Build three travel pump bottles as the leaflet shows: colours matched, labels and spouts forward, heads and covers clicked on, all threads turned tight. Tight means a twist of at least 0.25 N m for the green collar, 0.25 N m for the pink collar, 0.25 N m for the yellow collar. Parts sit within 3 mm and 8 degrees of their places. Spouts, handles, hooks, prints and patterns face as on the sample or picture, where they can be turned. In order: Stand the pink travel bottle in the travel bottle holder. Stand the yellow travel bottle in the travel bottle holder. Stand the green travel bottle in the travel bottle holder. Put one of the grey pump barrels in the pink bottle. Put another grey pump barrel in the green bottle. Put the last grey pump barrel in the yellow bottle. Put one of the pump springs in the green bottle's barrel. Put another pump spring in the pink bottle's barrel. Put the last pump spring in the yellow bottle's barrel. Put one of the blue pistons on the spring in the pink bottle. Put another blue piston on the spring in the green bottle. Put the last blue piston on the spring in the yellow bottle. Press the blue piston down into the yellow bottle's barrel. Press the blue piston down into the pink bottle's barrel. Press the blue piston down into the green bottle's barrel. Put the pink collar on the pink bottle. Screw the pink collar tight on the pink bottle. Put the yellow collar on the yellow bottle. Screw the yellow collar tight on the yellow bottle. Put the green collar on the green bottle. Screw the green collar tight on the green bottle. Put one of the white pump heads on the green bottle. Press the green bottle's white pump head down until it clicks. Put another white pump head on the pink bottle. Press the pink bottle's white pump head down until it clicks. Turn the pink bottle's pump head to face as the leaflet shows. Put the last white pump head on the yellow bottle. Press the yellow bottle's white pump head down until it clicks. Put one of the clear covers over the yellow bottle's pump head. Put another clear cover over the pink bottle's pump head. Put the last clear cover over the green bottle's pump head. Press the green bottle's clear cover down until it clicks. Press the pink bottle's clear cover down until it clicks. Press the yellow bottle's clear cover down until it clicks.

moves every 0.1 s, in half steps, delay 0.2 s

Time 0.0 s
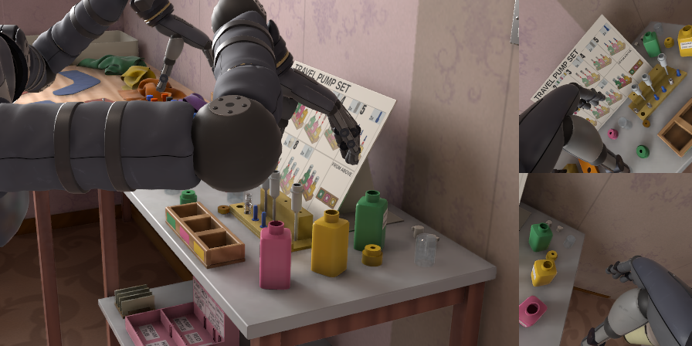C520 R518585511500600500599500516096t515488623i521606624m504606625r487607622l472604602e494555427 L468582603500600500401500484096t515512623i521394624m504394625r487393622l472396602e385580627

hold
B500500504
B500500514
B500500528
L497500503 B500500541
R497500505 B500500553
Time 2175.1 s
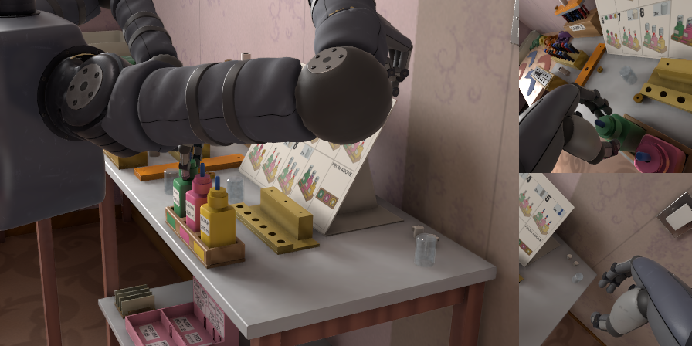C520 R540566523500600500578500562037t515521625i524573625m506573625r490540566l479539560e520543430 L467616584500600501488501401038t515480625i524427625m506427625r490460566l478461560e428537622

hold
L500500500498500500500
L500498502
hold
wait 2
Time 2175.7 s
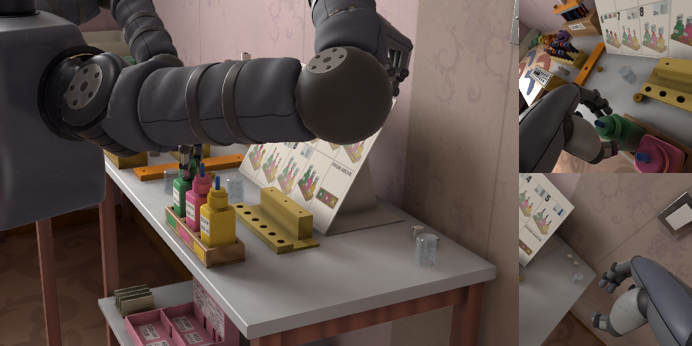C520 R540566523500600500578500562037t515521625i524573625m506573625r490540566l479539560e520543430 L467616584500600500489500401038t515480625i524427625m506427625r490460566l478461560e428538622

hold
hold
L498500499
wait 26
L500500502
hold
hold
hold
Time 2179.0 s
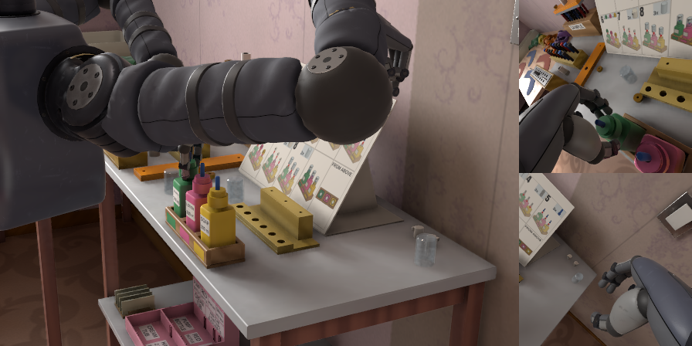C520 R540566523500600500578500562037t515521625i524573625m506573625r490540566l479539560e520543430 L467616584500600500488500401038t515480625i524427625m506427625r490460566l478461560e428538622

hold
hold
L500500498
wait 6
L498498500
hold
hold
L500500500
hold
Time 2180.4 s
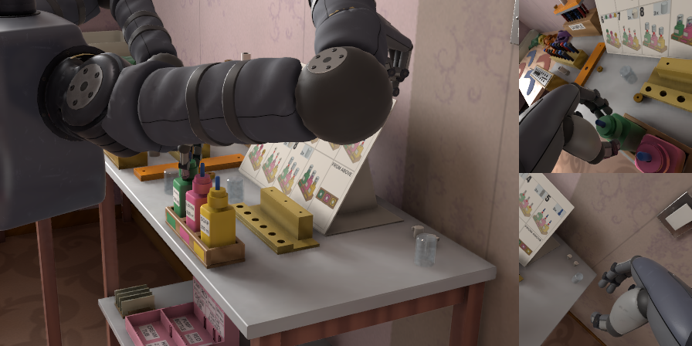C520 R540566523500600500578500562037t515521625i524573625m506573625r490540566l479539560e520543430 L467616584500600500488500401038t515480625i524427625m506427625r490460566l478461560e427537622

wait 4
L500502500
L502502500502498500500
hold
L500498500500500500500
hold
L498500500
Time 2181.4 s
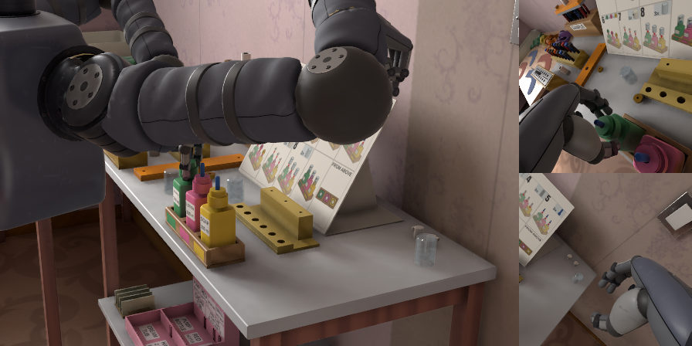C520 R541566523500600500578500562037t515521625i524573625m506573625r490540566l479539560e520543430 L467616584500600501489501401038t515480625i524427625m506427625r490460566l478461560e428538622

hold
hold
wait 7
L498498500498502500500
hold
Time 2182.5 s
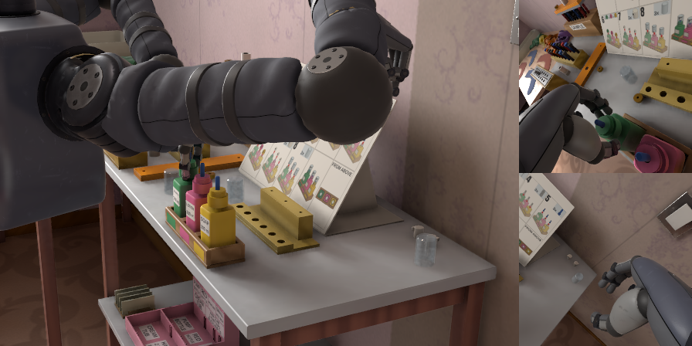C520 R540566523500600500578500562037t515521625i524573625m506573625r490540566l479539560e520543430 L467616584500600500489500401038t515480625i524427625m506427625r490460566l478461560e428538622

hold
hold
hold
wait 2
L500500500
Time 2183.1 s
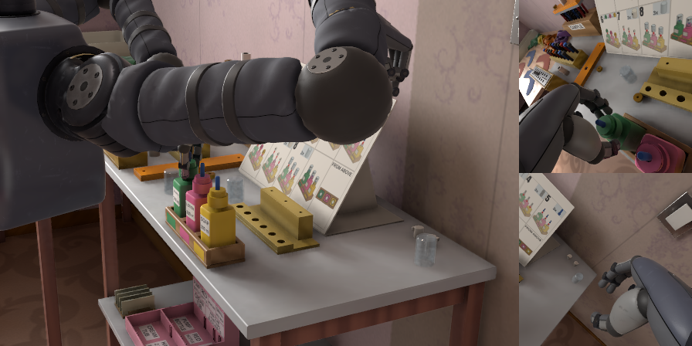C520 R540566523500600500578500562037t515521625i524573625m506573625r490540566l479539560e520543430 L467616584500600500488500401038t515480625i524427625m506427625r490460566l478461560e427538622

L502502500502500500500
hold
L500500500
hold
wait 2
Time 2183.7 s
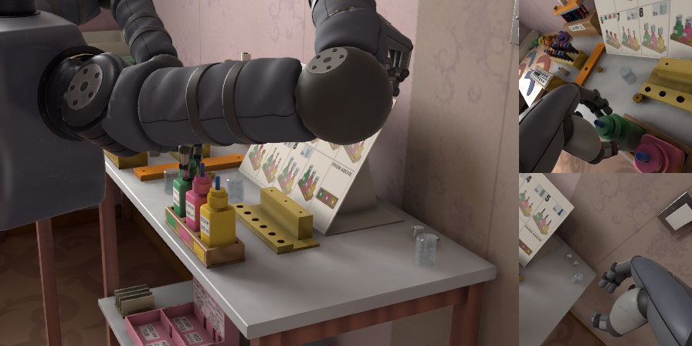C520 R541566523500600500578500562037t515521625i524573625m506573625r490540566l479539560e520543430 L467616584500600500488500401038t515480625i524427625m506427625r490460566l478461560e428538622

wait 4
L498500500498498500500
hold
L500500500500500500500
hold
hold
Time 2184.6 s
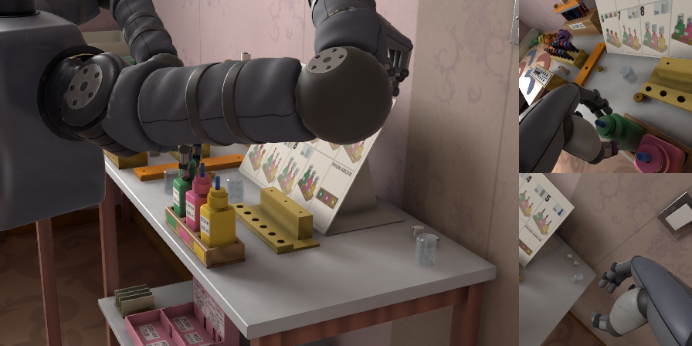C520 R540566523500600500578500562037t515521625i524573625m506573625r490540566l479539560e520543430 L467616584500600500489500401038t515480625i524427625m506427625r490460566l478461560e427538622

hold
hold
hold
L500498500
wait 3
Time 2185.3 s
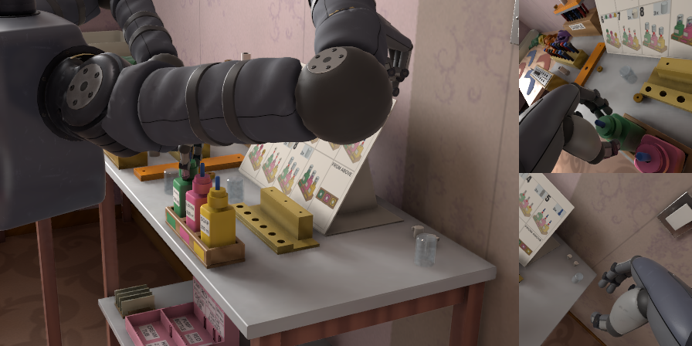C520 R540566523500600500578500562037t515521625i524573625m506573625r490540566l479539560e520543430 L467616584500600500489500401038t515480625i524427625m506427625r490460566l478461560e428538622

hold
hold
hold
L498502500500502500500
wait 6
L502498500500498500500
hold
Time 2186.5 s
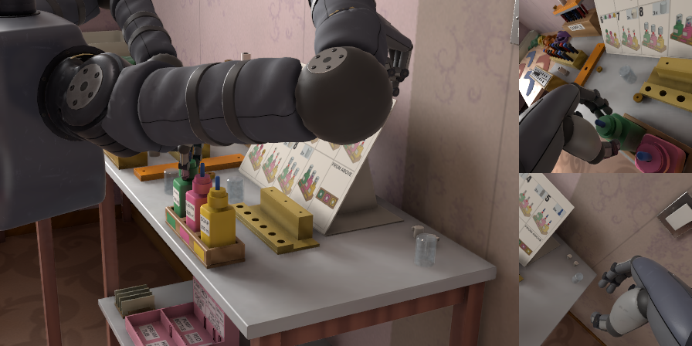C520 R540566523500600500578500562037t515521625i524573625m506573625r490540566l479539560e520543430 L467616584500600500488500401038t515480625i524427625m506427625r490460566l478461560e427538622

L500500500
hold
hold
hold
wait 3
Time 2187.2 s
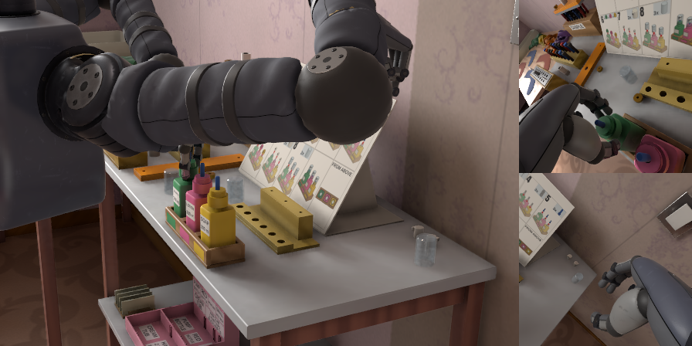C520 R540566523500600500578500562037t515521625i524573625m506573625r490540566l479539560e520543430 L467616584500600500489500401038t515480625i524427625m506427625r490460566l478461560e428538622

L498500500
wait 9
L502498500
hold
hold
hold
hold
hold
L498502499500502500500
hold
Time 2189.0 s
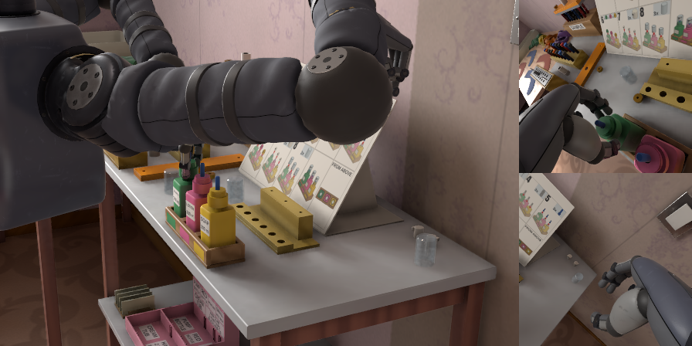C520 R540566523500600500578500562037t515521625i524573625m506573625r490540566l479539560e520543430 L467616584500600500489500401038t515480625i524427625m506427625r490460566l478461560e428538622

hold
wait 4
L500498502500498498500
hold
hold
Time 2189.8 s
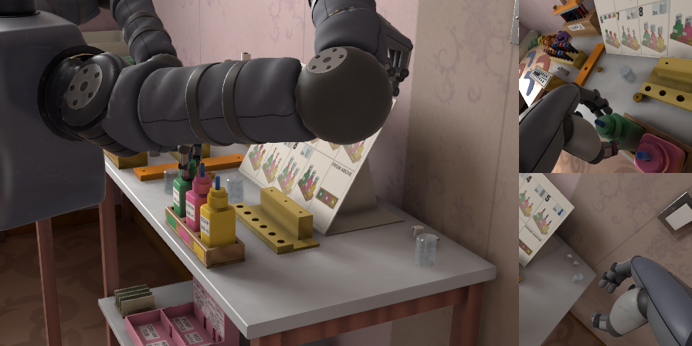C520 R540566523500600500578500562037t515521625i524573625m506573625r490540566l479539560e520543430 L467616584500600500488500401038t515480625i524427625m506427625r490460566l478461560e428538622

hold
hold
hold
L500502500500500502500
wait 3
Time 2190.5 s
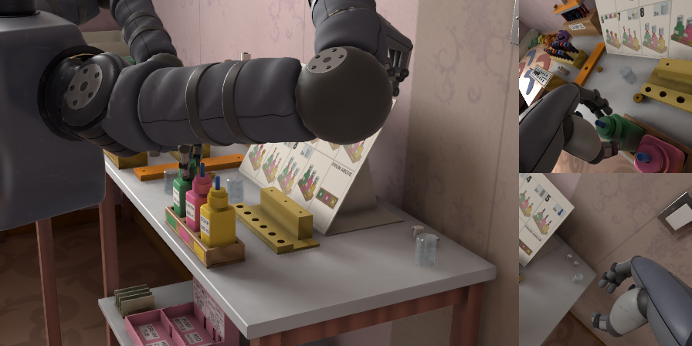C520 R540566523500600500578500562037t515521625i524573625m506573625r490540566l479539560e520543430 L467616584500600500489500401038t515480625i524427625m506427625r490460566l478461560e427538622

hold
hold
hold
L498498499
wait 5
L500500502
L502500501
hold
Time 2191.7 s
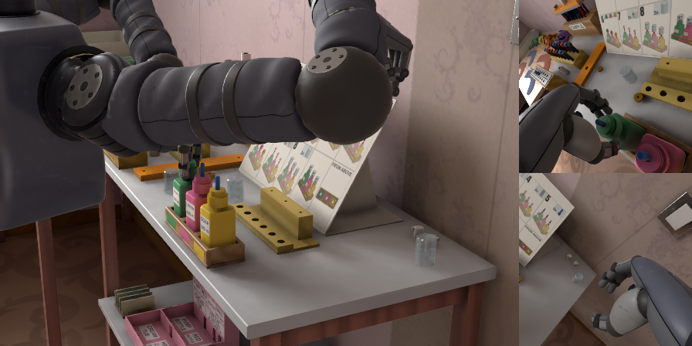C520 R540566523500600500578500562037t515521625i524573625m506573625r490540566l479539560e520543430 L467616584500600500489500401038t515480625i524427625m506427625r490460566l478461560e428538622

hold
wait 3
L498500500
L498500499502502500500
hold
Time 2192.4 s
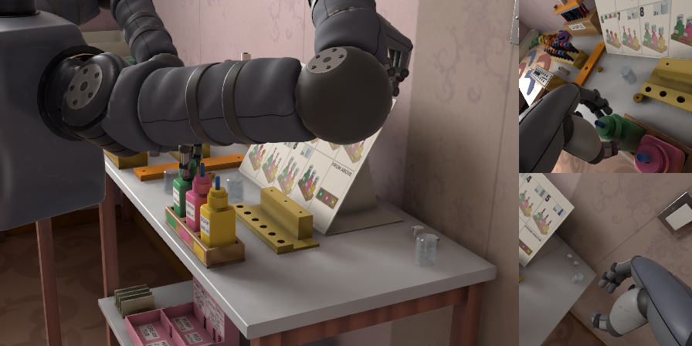C520 R540566523500600500578500562037t515521625i524573625m506573625r490540566l479539560e520543430 L467616584500600500489500401038t515480625i524427625m506427625r490460566l478461560e428538622

hold
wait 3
L500500502498498499500
hold
hold
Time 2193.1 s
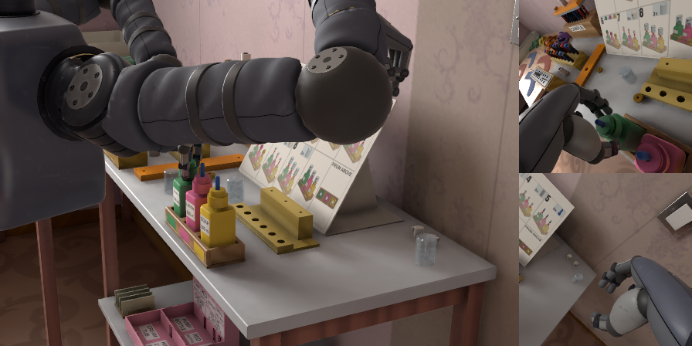C520 R540566523500600500578500562037t515521625i524573625m506573625r490540566l479539560e520543430 L467616584500600501488501401038t515480625i524427625m506427625r490460566l478461560e428538622

hold
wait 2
L500500500500500502500
hold
hold
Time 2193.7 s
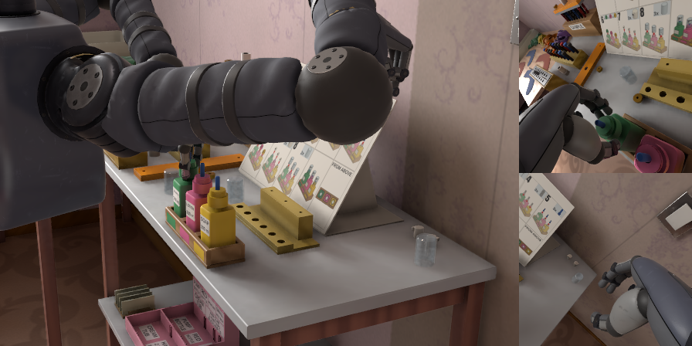C520 R540566523500600500578500562037t515521625i524573625m506573625r490540566l479539560e520543430 L467616584501600500489500401038t515480625i524427625m506427625r490460566l478461560e427538622

hold
L498500499
hold
hold
hold
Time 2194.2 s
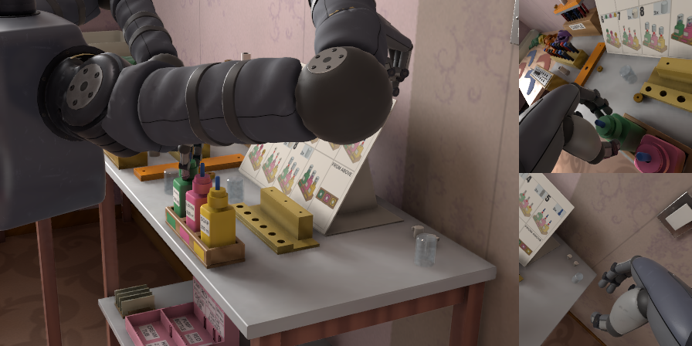C520 R540566523500600500578500562037t515521625i524573625m506573625r490540566l479539560e520543430 L467616584500600500489500401038t515480625i524427625m506427625r490460566l478461560e428538622

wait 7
L502498501
hold
hold
hold
hold
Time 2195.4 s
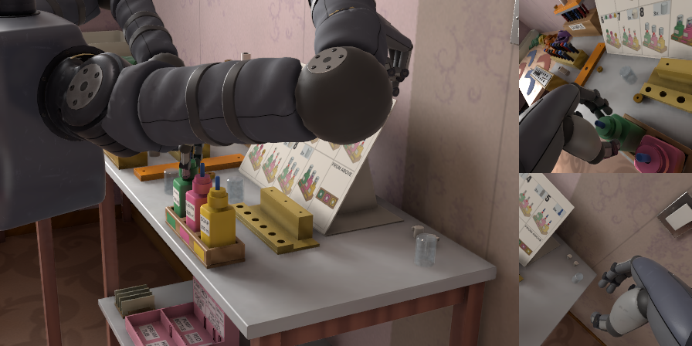C520 R540566523500600500578500562037t515521625i524573625m506573625r490540566l479539560e520543430 L467616584500600500489500401038t515480625i524427625m506427625r490460566l478461560e428538622

hold
L498502499
L498502499500502500500
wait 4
L500500500500498500500
L500498502
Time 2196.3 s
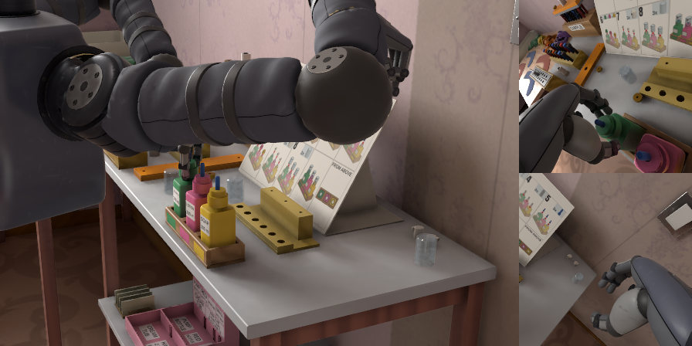C520 R540566523500600500578500562037t515521625i524573625m506573625r490540566l479539560e520543430 L467616584500600500488500401038t515480625i524427625m506427625r490460566l478461560e428538622

hold
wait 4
L498502499
L498502499500500498500
hold
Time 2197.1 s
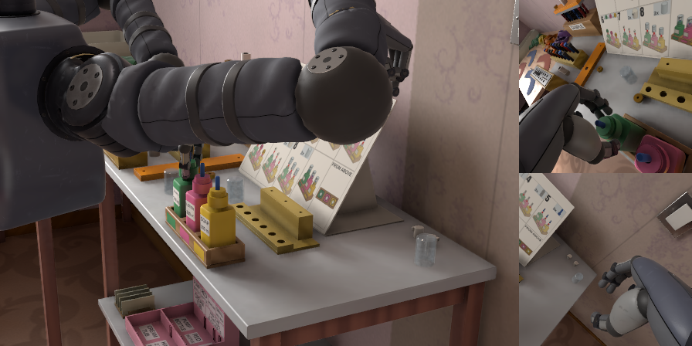C520 R540566523500600500578500562037t515521625i524573625m506573625r490540566l479539560e520543430 L467616584500600500489500401038t515480625i524427625m506427625r490460566l478461560e428538622

hold
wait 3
L500498502
L500498502500500502500
hold
